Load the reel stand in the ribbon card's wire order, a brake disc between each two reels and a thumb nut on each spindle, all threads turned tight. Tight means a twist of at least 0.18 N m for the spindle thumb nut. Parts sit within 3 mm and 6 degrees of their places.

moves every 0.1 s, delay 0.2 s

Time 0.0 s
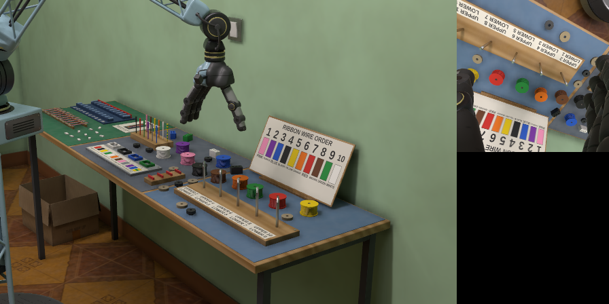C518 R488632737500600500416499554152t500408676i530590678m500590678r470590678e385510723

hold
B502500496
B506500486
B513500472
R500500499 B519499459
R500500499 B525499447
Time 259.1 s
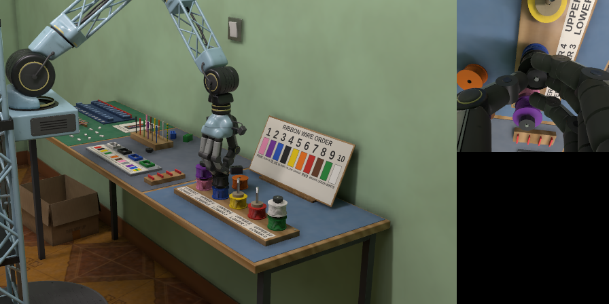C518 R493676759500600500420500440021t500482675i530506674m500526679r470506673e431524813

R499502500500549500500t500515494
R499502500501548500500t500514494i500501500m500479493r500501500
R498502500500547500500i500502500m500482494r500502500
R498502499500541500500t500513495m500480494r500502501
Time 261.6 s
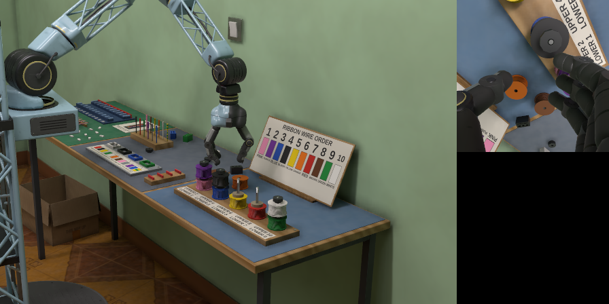C518 R500671773500600500400500496060t500459675i530536678m500543678r470537678e429530828

R517536537500453499500i500504500m500501500r500504500
R510537521500456499500m500499500
R505530510501461499500m500498500
R501517503501477499500
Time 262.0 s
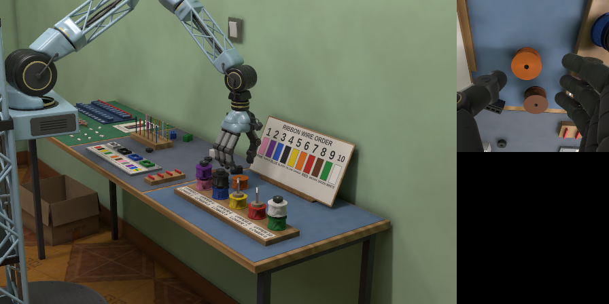C518 R508683791499600499426499433072t500452676i530546678m500548678r470545678e432535830

R500506500501492499500
hold
R500500499500500500500
hold
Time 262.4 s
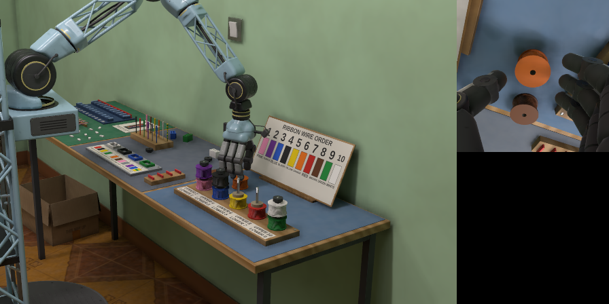C518 R509689792500600500448500414071t500452676i530546678m500546678r470546678e436537826

hold
R500512500t500502500i500498500m500498500r500498500
R501524501t500505500i500495500m500495500r500495500
R501526501t500509500i500491500m500491500r500491500
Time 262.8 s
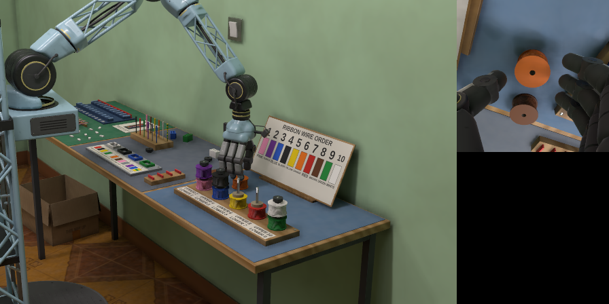C518 R509689792500600500449500414071t500452676i530546678m500546678r470546678e436537826

R501516500t500511500i500489500m500489500r500489500
R499507500t500512500i500488500m500488500r500488500
R500502500500501500500t500502500i500499500m500499500r500499500
Rt500505498i500498499m500498499r500498499
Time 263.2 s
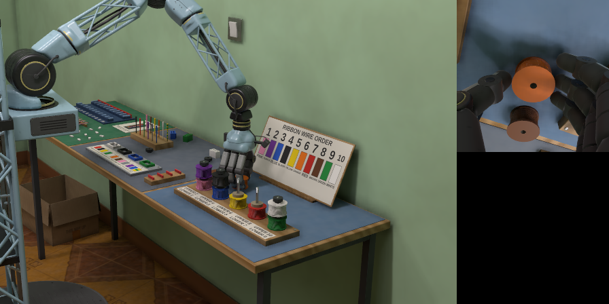C518 R509698792500600500449499414053t500460676i530537678m500537678r470536678e440542825

Rt500511497i500497499m500494498r500497499
Rt500514496i500494498m500491498r500494498
Rt500512497i500495499
Rt500512497i500494499m500487497r500494499
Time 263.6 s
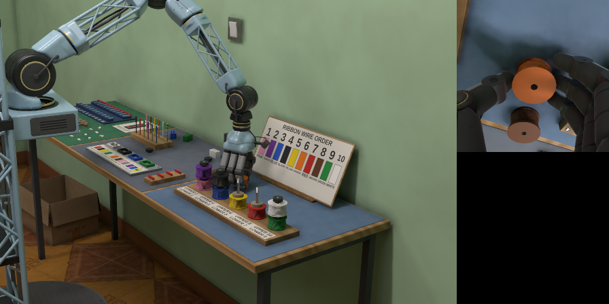C518 R509699792499600500448499415048t500465675i530532677m500537678r470532677e440543825

R500498500t500511498m500485498
R499487499t500511498m500484497
R499473496t500512498i500498500m500483497r500497500
R497457487500499499500i500498500m500482496
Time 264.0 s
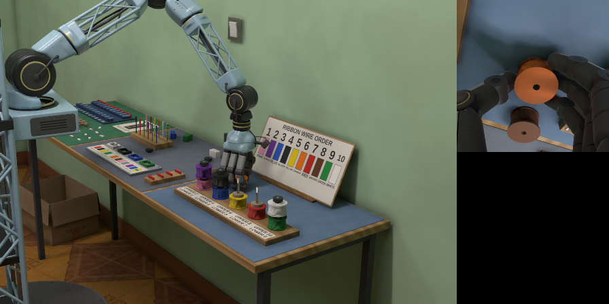C518 R509698792499600500448499415047t500468674i530527676m500538678r470527676e440543825

R495449476500498500500t500513497i500498500r500496499
R493450462
R491457451500499501500
R490467444500498500500
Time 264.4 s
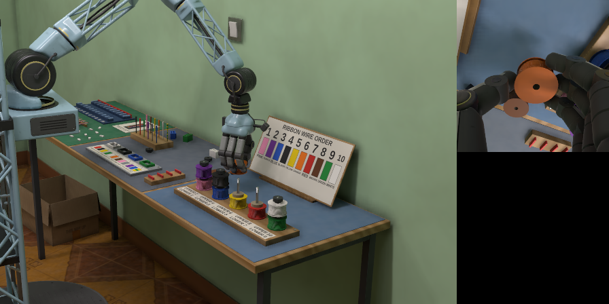C518 R508680785500600500449500414047t500468675i530524676m500538679r470526677e433532822

R488475440500498500500
R488482439e501490469
R489487440500499501500t500512497e504494471
R490491450
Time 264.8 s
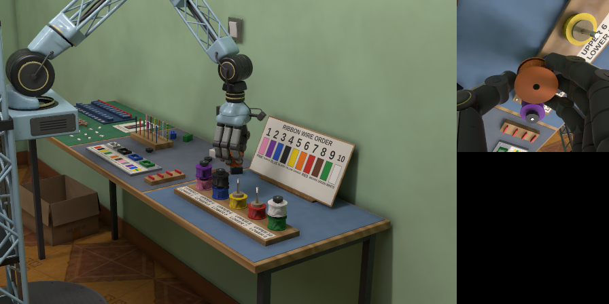C518 R503667761501600500451500413047t500468675i530524676m500538679r470526676e430521810

R492493462500499500500t500511497
R496496480
hold
hold
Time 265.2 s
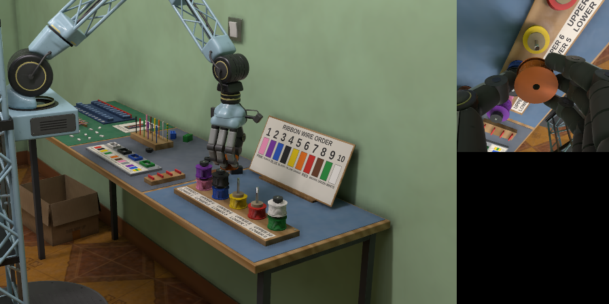C518 R500663742500600501452501412047t500468675i530524676m500538679r470526676e431519799

R500500501
R502501499
R514509496498500501500
R525517493497500501500
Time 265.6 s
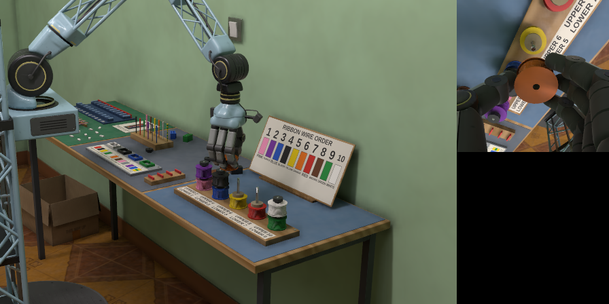C518 R500663742500600500453500412047t500468675i530524676m500538679r470526676e431519798

R520518495
R507512498
R500507499
R499507500
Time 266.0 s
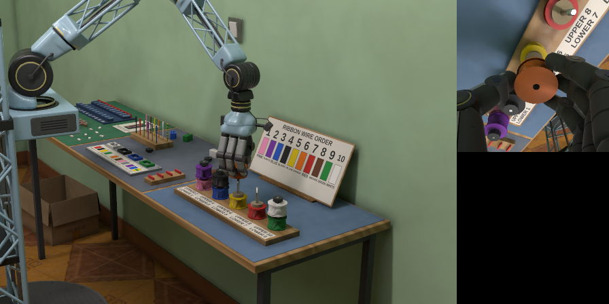C518 R507670740499600498453497412047t500468675i530524676m500538679r470526676e438526798

R500505500
hold
R500499500
hold
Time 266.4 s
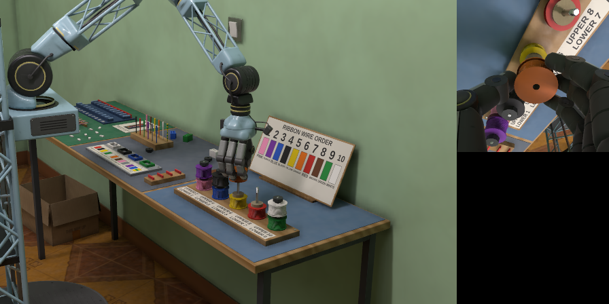C518 R507672740499600498453498412047t500468675i530524676m500538679r470526676e439528798

R500500500
R500504500
R500508500
R500508500
R499505500
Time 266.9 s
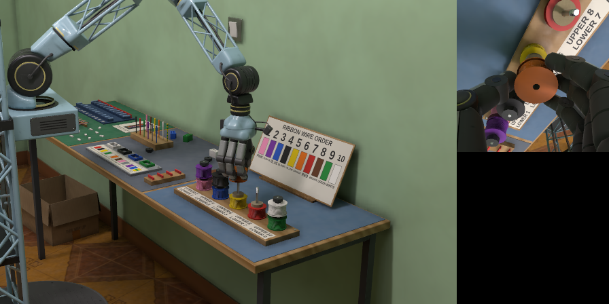C518 R507673740499600498453498412047t500468675i530524676m500538679r470526676e439528797

R499503500
R500505500
R500512501
R500518500
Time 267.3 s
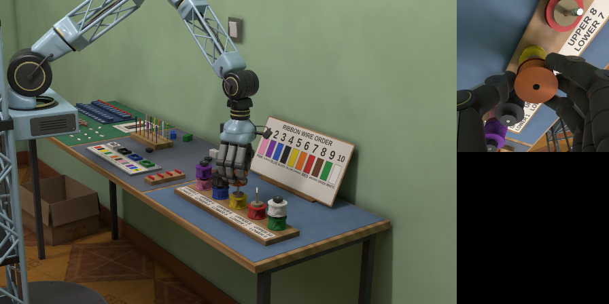C518 R507675740499600498452498412047t500468675i530524676m500538679r470526676e440530797

R500518500
R500514500
R500507500
hold
